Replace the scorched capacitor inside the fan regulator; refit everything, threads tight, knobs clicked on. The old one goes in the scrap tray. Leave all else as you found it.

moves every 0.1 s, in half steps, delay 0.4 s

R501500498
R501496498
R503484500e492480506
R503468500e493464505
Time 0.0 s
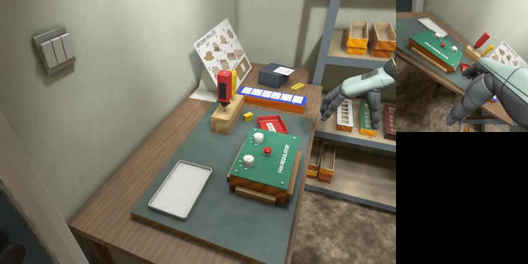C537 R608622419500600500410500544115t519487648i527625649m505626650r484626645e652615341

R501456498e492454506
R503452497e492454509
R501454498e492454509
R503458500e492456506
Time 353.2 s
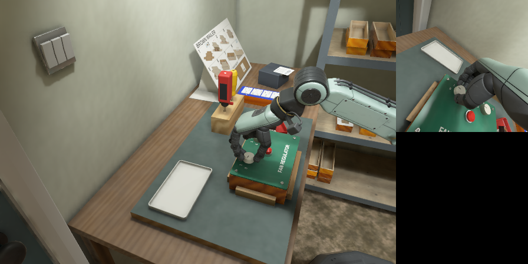C537 R530633397500600499410501543023t520535649i531576649m508578650r486551567e640600373

R500506500
hold
hold
hold
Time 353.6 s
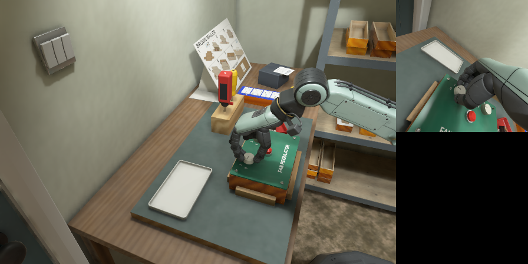C537 R530634397500600499410500543023t520535649i531576649m508578650r486551567e640600372

Rt500514496i498494498m500493497
Rt500505499i499498500m500498499
Rt500499500i501500500m500501500
Ri501501500
Rt500499500m500501500
Ri499501500m500501500
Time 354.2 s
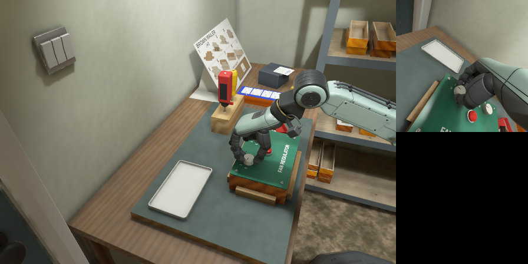C537 R530635397500600500410500543023t520535649i531577649m508578650r486551567e641600372

Rt500498500i499503500m500503500
Rt500495500i499506500m500504500r500499504
Rt499495500r500499506
Rt499497500i500503500r500499507
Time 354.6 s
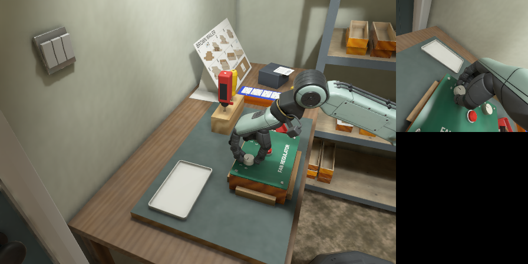C537 R530635397500600500410500543027t520533649i532578650m508579650r486551567e641600372

Rt499500500r501499507
R501490498r501499506
R503480500r501499505
R503476500
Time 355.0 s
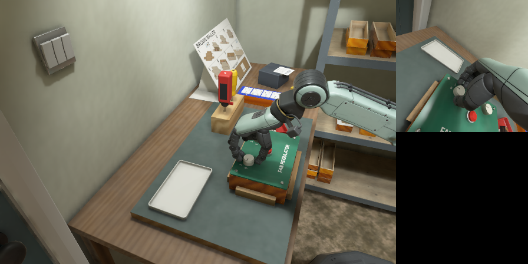C537 R530635397500600500410500543036t520529649i531583650m508583650r486550570e641600372

R496478502r500499501
R476488513
R458500525
R463508521
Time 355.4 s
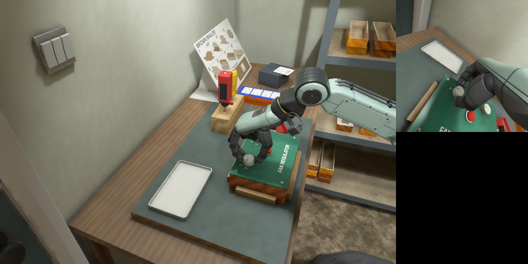C537 R530633397500600500410500543036t519529649i531584650m508584650r487549578e640600372

R481516510
R495518503
R502522501
R503530500
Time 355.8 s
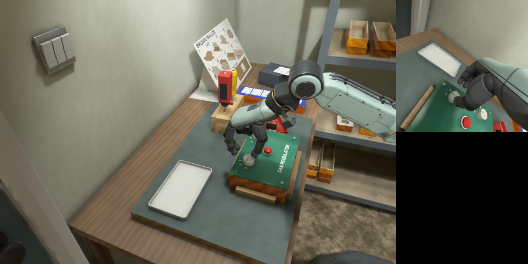C537 R525630400500600500410500543036t519529649i531584650m508584650r487548579e634599374

R500534500t500502500
R500534500
hold
Rt501504500
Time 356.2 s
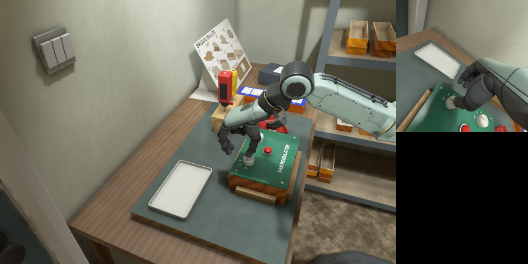C537 R523631401500600499410501543038t520527649i531584650m508584650r487548579e632599375

Rt501504500
R503530500t501501500i500503500m500503500
R504508501t501497500i500506500m500507500
R507484501t501492500i500509500m500510500
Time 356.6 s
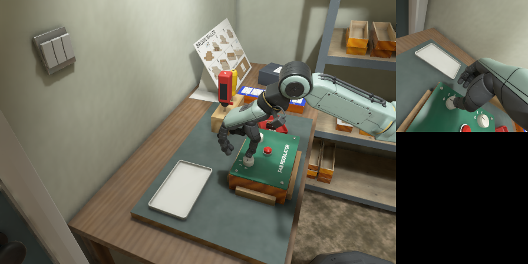C537 R523632401501600498410502543039t519526649i531584650m508584650r487548579e631599375

R526460501t501486501i500510501m500511500
R550444500t500487500i500511500m500510500
R570440501m500507500
R580438505
R581438506i500501500
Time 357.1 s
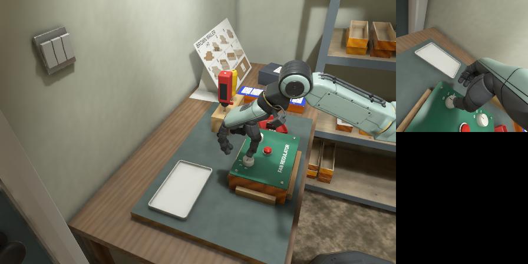C537 R523630401501600499410502543047t520524648i531590650m508590650r487548579e632599375

R576442504
R563452503
R548464502
R527480502
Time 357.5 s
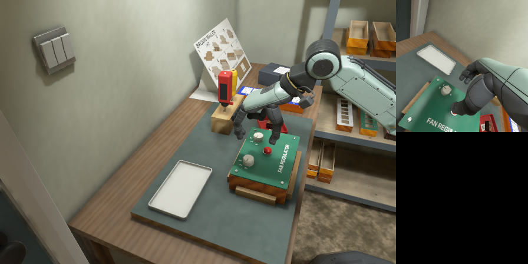C537 R537617402499600500410499543070t520512648i531601650m508600650r487548579e640600373

hold
hold
hold
hold
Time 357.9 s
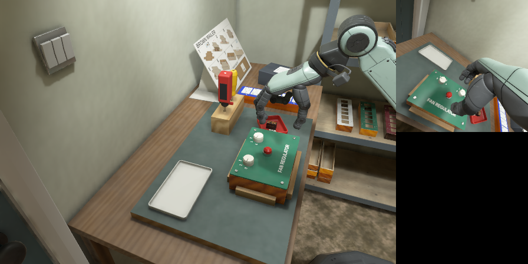C537 R551607402499600500410499543071t520511648i531601650m508601650r487548579e646601372

hold
hold
hold
hold
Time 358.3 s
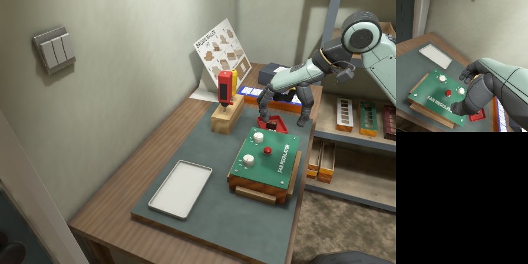C537 R552606402500600500410500543071t520511648i531601650m508601650r487548579e646601372

hold
hold
hold
hold
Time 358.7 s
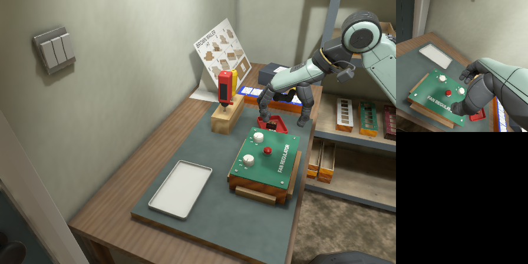C537 R552606402500600500410500543071t520511648i531601650m508601650r487548579e646601372

hold
hold
hold
hold
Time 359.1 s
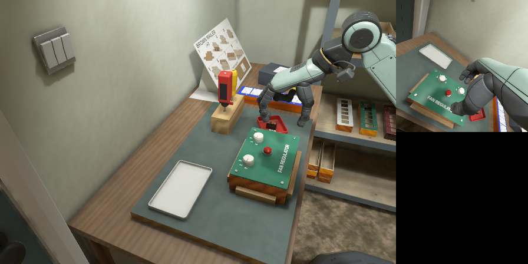C537 R552606402500600500410500543071t520511648i531601650m508601650r487548579e646601372

hold
hold
hold
hold
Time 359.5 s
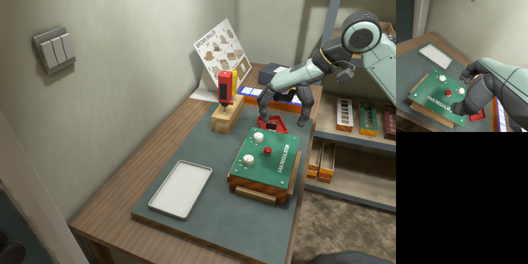C537 R552606402500600500410500543071t520511648i531601650m508601650r487548579e646601372

done
